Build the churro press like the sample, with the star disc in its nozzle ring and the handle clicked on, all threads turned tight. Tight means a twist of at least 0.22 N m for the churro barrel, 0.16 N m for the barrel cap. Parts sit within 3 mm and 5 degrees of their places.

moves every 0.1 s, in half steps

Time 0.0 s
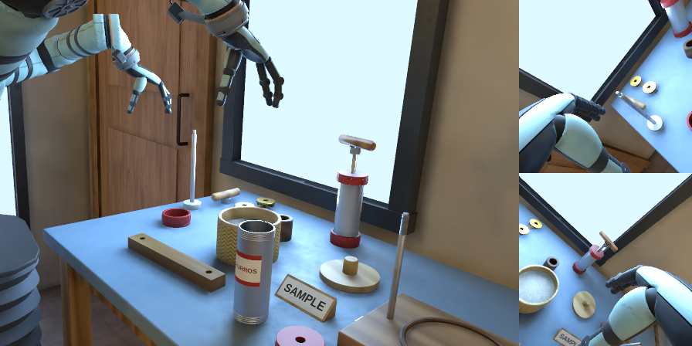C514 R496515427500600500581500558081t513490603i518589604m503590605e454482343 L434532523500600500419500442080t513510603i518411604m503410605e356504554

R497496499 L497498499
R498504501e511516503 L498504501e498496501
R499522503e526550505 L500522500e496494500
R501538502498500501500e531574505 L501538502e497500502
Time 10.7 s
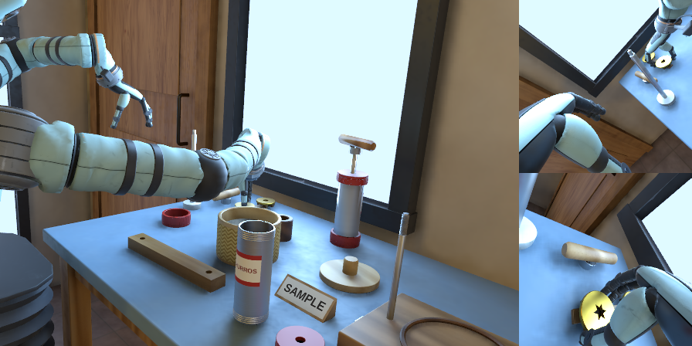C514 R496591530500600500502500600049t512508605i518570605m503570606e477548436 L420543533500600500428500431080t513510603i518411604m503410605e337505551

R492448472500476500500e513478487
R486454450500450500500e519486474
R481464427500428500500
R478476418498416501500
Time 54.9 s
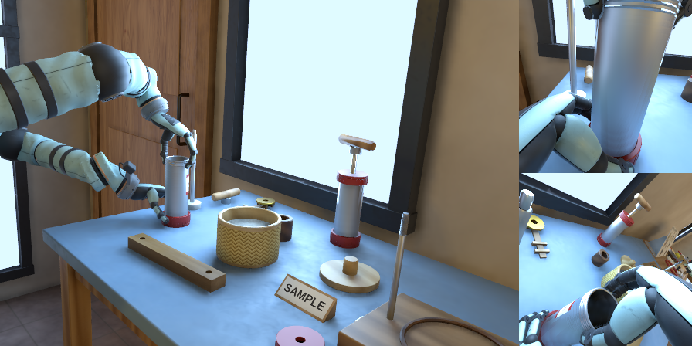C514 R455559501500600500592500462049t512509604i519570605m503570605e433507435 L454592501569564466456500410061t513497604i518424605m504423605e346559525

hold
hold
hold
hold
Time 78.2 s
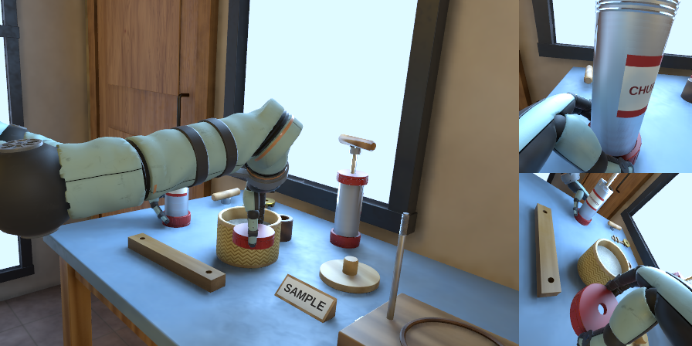C514 R500565420500600499500501600061t513505604i518580607m503579605e446532352 L454592501569564466456500410061t513496604i518423606m504422605e346559525

R439442610503476501500
R438444609503476501500e527502570
R438446609502474499500e527498582
R438444609500474500500e523494591
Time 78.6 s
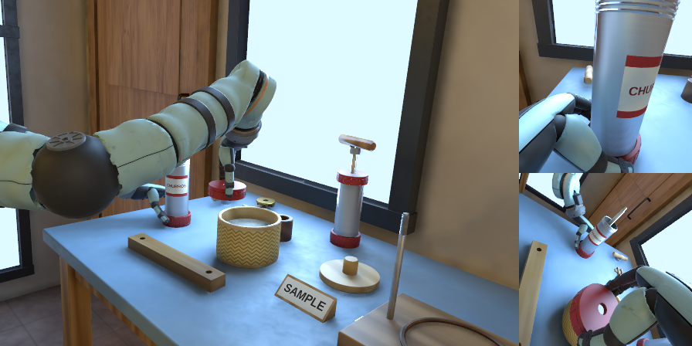C514 R487553444501600500481500598061t513505604i518580607m503579605e452532367 L455592501569564466456500410061t513496604i518423606m504422605e346558525

R437446607501474502500e520490598
R438446609503474501500
R439448608502474499500t499518499
R438448606500472500500
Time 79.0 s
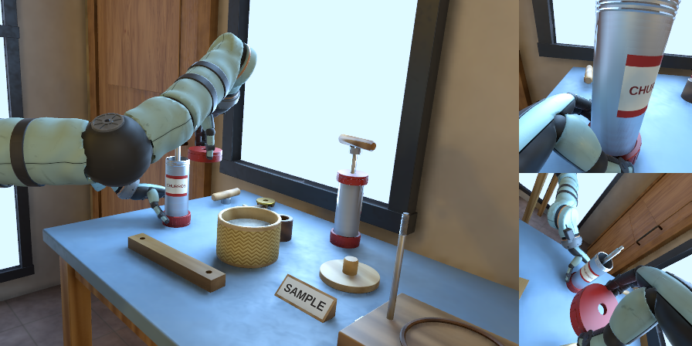C514 R474542468500600500462500592061t513505604i518580607m503579605e454528389 L454592501569564466456500410061t513496604i518423606m504422605e346558525

R435450608500472500500
R437456607502470499500
R440464605502468499500
R447478589502470499500
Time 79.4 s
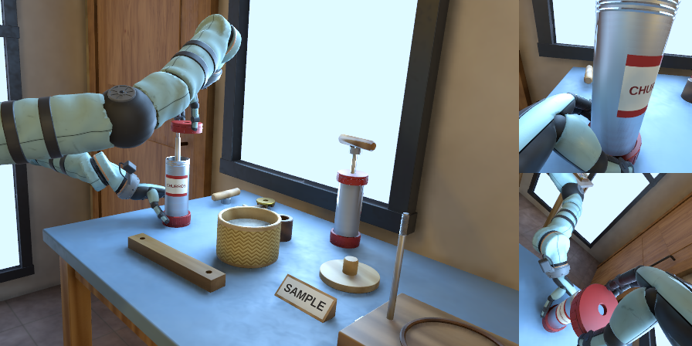C514 R461533491500600500441500581061t512505605i518580607m503579605e448521416 L454592501569564466456500410061t513496604i518423606m504422605e346558525

R460494565502474499500
R477502535502484499500
R490502511502494499500
hold
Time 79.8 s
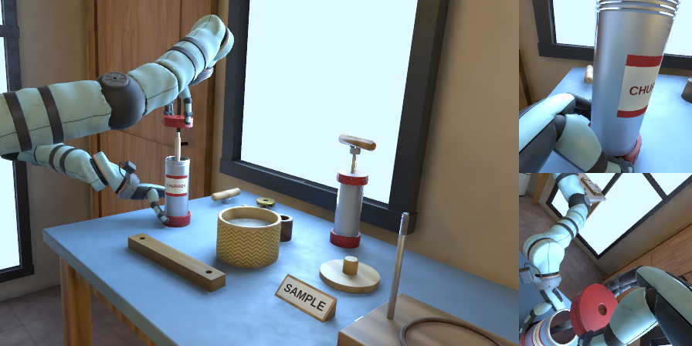C514 R455533501500600500431500572061t512505605i518580607m503579605e442518427 L454592502569564466456500410061t513496604i518423606m504422605e346558525

hold
hold
hold
hold
R495498496
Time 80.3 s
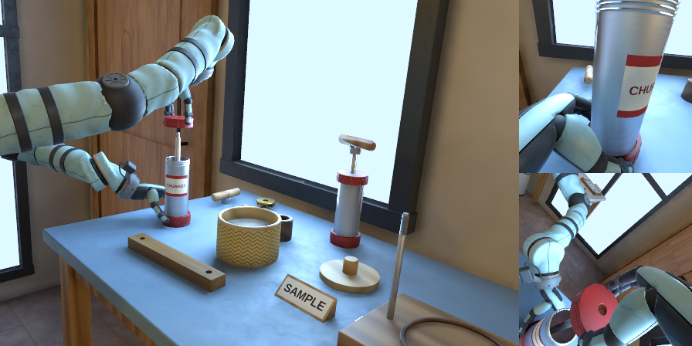C514 R456533501500600500431500573061t512505605i518580607m503579605e442518427 L454592501569564466456500410061t513496604i518423606m504422605e346558525

hold
hold
hold
R497510495502500499500
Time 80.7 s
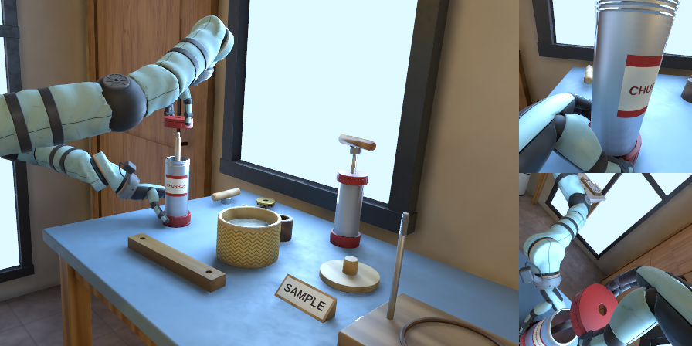C514 R455534501501600501431500573061t512505605i518580607m503579605e442519427 L454592501569564466456500410061t513496604i518423606m504422605e346558525

R498524492503500498500
R499536494503500498500
R498542497
R497548499
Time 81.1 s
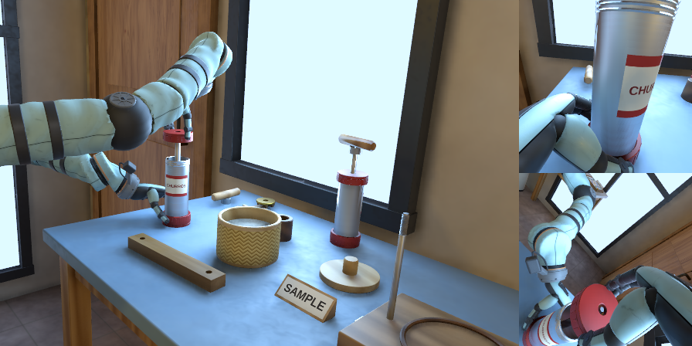C514 R456543500502600502431499573061t512505605i518580607m503579605e446525423 L454592501569564466456500410061t513496604i518423606m504422605e346558525

R496550500
R496542500
R496532498
R496522498 Lt502473497m499509500
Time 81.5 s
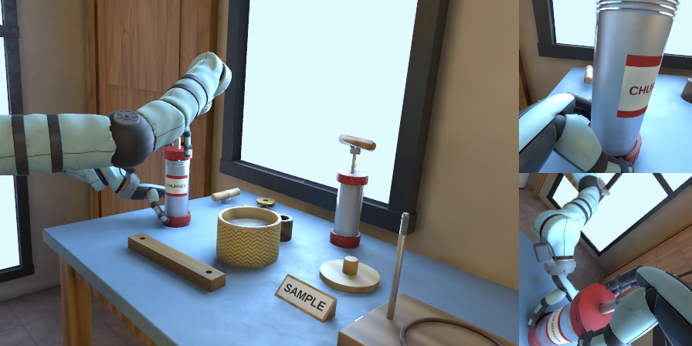C514 R456552500502600502431499573061t512505605i518580607m503579605e447532421 L454592501569564466456500410061t513496604i518423606m504422605e346558525

R496516498
Rt501519498i499493501
hold
R497498499
hold
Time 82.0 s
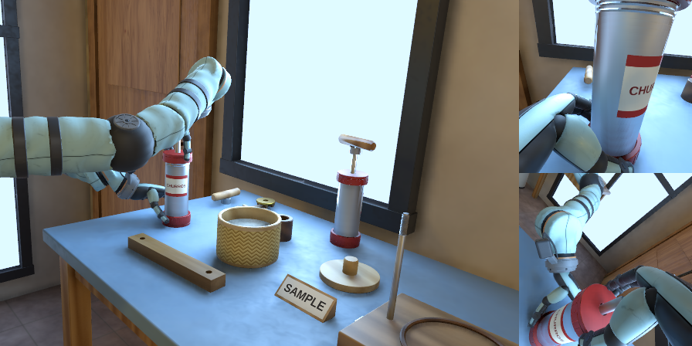C514 R456554500502600502431499573061t512505604i517580607m503579605e447534421 L454592501569564466456500410061t513496604i518423606m503422606e346558525

R496498498500506500500
R494498499500534500500
R494498499499568498500
R494498499499594498500
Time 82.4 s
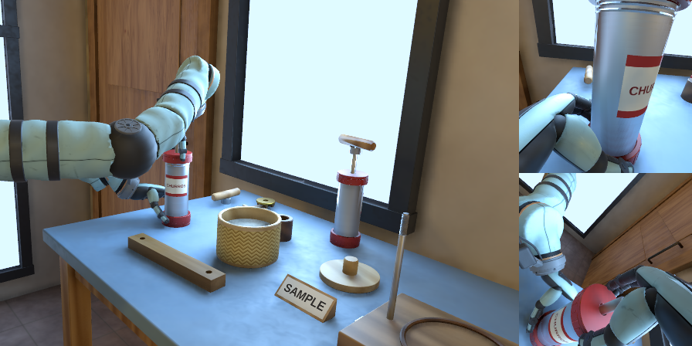C514 R455554500503600501461501592061t512506604i517580607m503579605e450535414 L454592501569564466456500410061t513496604i518423606m503422606e346558525

R494498499500608500500
R493500500503612501500t502518499i499493501
R494500501502612499500
R495498503500612500500
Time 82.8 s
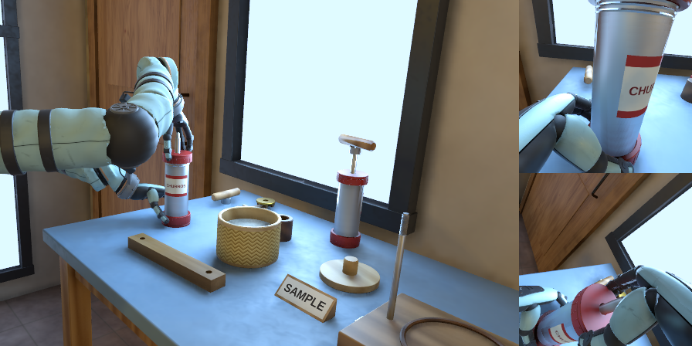C514 R455554500503600499543500591061t513506604i517580607m503579605e452528407 L454592501569564466456500410061t513496604i518423606m503422606e346558525

R495500503500612500500
R495500503500612500500
R498500504499614498500
R498500504497614499500
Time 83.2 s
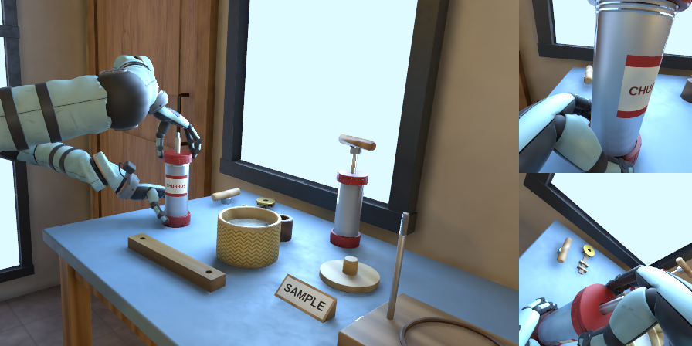C514 R454554501500600498596500528061t513506605i517580607m503579605e446516419 L454592501569564466456500410061t513496604i518423606m503422606e346558525

R498500504497612499500
R499498503499604498500
R500498500499590498500
R498498501499554498500
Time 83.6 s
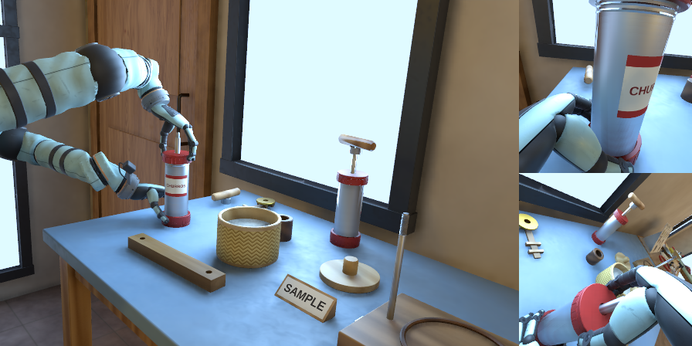C514 R455554502499600497591500458061t513505605i517580607m503579605e432508436 L454592501569564466456500410061t513496604i518423606m503422606e346558525

R497498499
hold
hold
Rt500514499i499494501m501492500
R497498499500502500500t500505500i500498500m500497500
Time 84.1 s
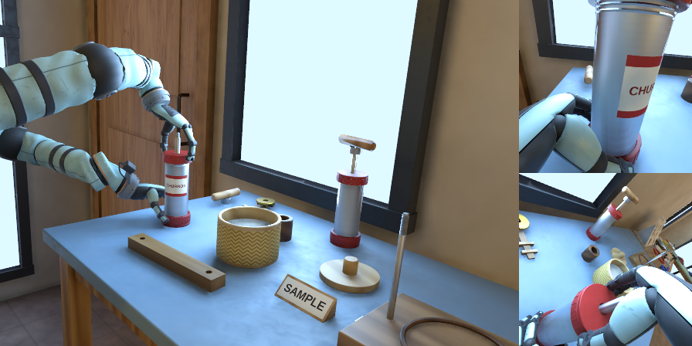C514 R455554502499600497590500456062t513505605i517580607m503579605e430507438 L454592501569564466456500410061t513496604i518423606m503422606e346558525

Rt500499500i500501500m500501500
R496498498500494500500t500499500m500501500
R498498497500468500500t500498500i500502500m500502500e522504479
R498498497500438500500t500498500i500502500m500502500
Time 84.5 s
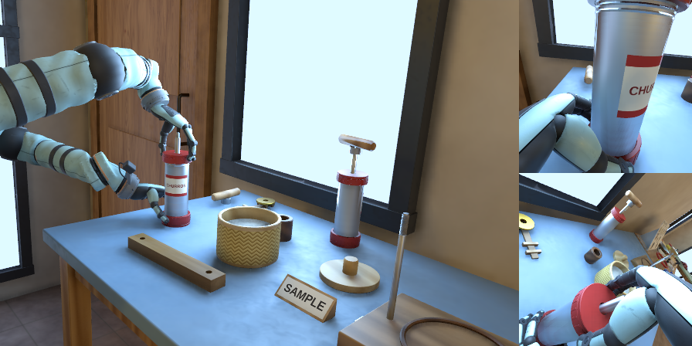C514 R455554502499600497593500464066t513503604i517583606m503581605e432507436 L454592502569564466456500410061t513496604i518423606m503422606e346559525

R500496496503416501500t500493500i500502499m500505500
R501496494504404502500t500491500i501504499m500503500
R501496494504402502500i501505498
R501496497503402501500t500497500
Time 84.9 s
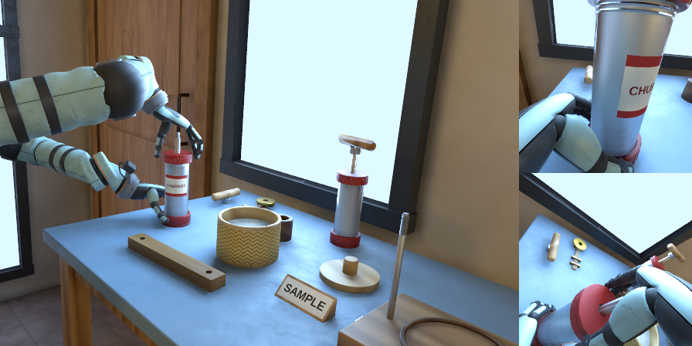C514 R455554501500600499595501532079t513494604i518587605m503585605e445514420 L454592502569564466456500410061t513496604i517423606m503422606e346559525

R499496498503400501500
R499496498501400502500i500501499
R499498498501400502500i500501500
R499498498501400502500i500501500 Lt501473497i500517499m501509499
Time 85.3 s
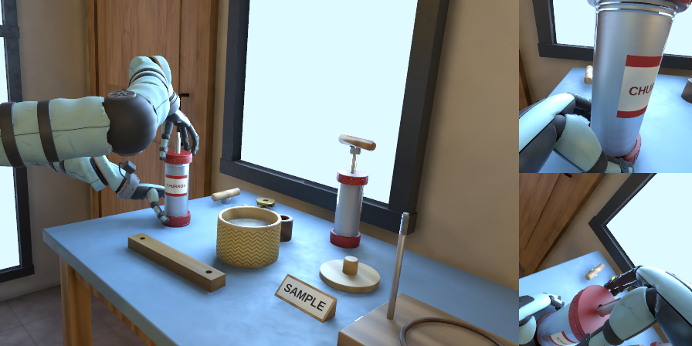C514 R455554501500600499547500588078t513494605i518585606m503585605e451525408 L454592502569564466456500410061t513496604i517423606m503422606e346559525

R499498498501400502500i500500499
R497498499501400502500i500499500
R497498499500400500500
R497498499500402500500
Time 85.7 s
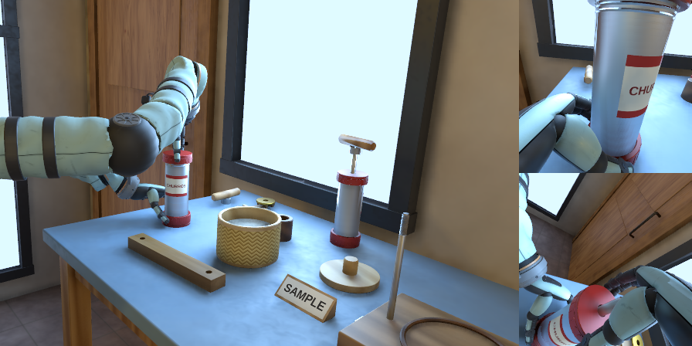C514 R455554501500600500473500596078t513494605i518584605m503585605e451532411 L454592501569564466456500410061t513496604i518423605m503422605e346558525

R496498500500408500500
R496498500500422500500
R496496500500454500500
R494496499501484497500
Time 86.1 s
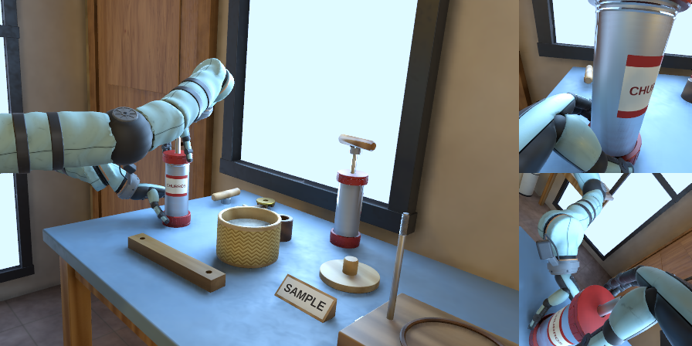C514 R455554501499600500427499568078t513494605i518584605m503585605e445531424 L454592502569564466456500410061t513496604i518423605m503422605e346558525

hold
hold
Rt500502500i500498500m500496500
R499496498t500508500i500492500m500491500
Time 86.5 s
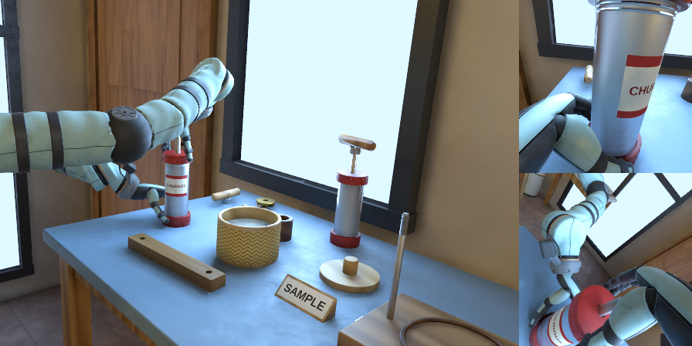C514 R455554501500600500426500567077t513494605i518584606m503584605e445531424 L454592501569564466456500410061t513496604i518423605m503422605e346558525

Rt500511500i500489500m500489501
R496496498t500506501i500497501m500498501
Rt500512501i500494501m500498500
R496498498500506500500t501522500i500487501m500494499
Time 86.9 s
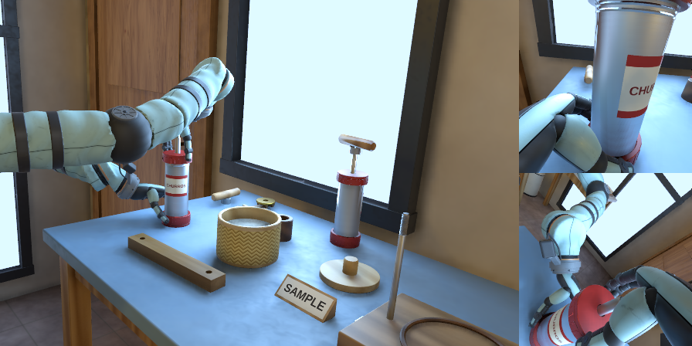C514 R455554501500600500426500567063t513502605i518578606m503578606e445531424 L454592502569564466456500410061t513496604i518423605m503422605e346558525

R496498498500532500500t501523499i500485500m500492499
R496498498499562498500i499485499m500492499
R496498498500582500500t502523498i499485499
R499498498500594500500t503523498
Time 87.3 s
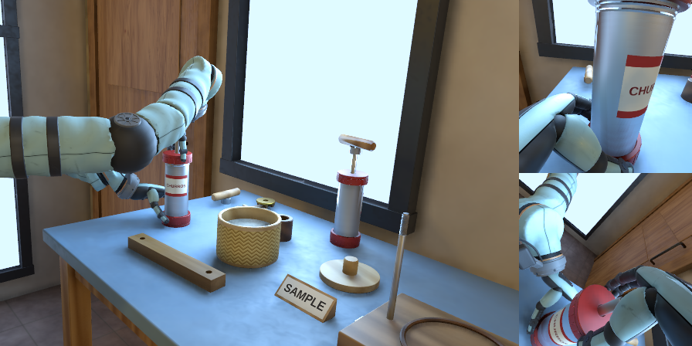C514 R455554501501600499459501591061t512503605i518577606m503576605e450533414 L454592501569564466456500410061t513496604i518423605m503422605e346558525

R497498499500600500500i499485500
R497496499502600499500
R496496500502598499500
R496498500501600502500
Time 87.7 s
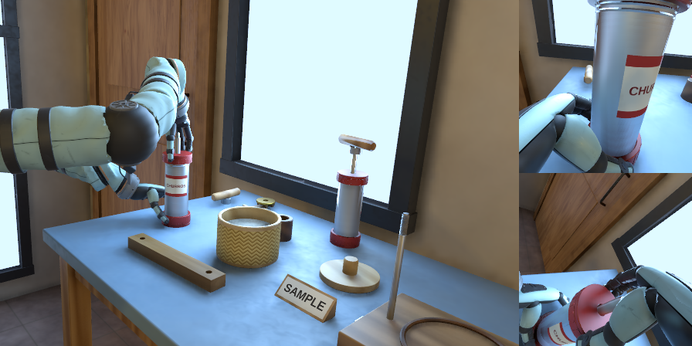C514 R455554501501600499532501595061t513503605i518577606m503576605e452526407 L454592501569564466456500410061t513496604i518423605m503422605e346558525

R497498499501600502500
R497496499500600500500
R496498500499600498500
R498498501499600498500
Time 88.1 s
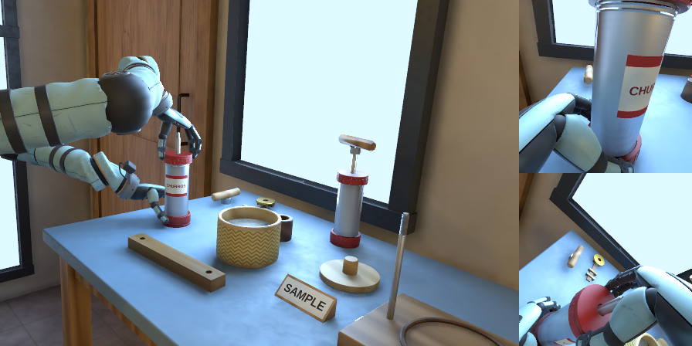C514 R455554501500600500588500547061t513503605i518577606m503576605e447516416 L454592501569564466456500410061t513496604i518423605m503422605e346558525

R498498501499602498500
R497498499499600498500
R497496499499592498500
R497496499500578500500
